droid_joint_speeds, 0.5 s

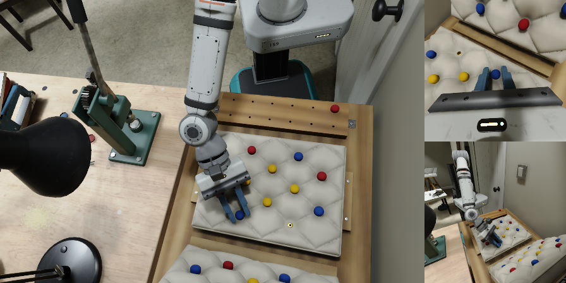R joints 29 42 95 82 34 65, 724 -221 22, 71 24 -66, 31 -95 0, 25. Torso joints 476. Camera 888 -179 738, -44 -11 -89, 9 98 -16

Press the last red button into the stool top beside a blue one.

[-0.02, -0.14, 0.11, -0.05, 0.00, 0.06, 0.69, 0.001]
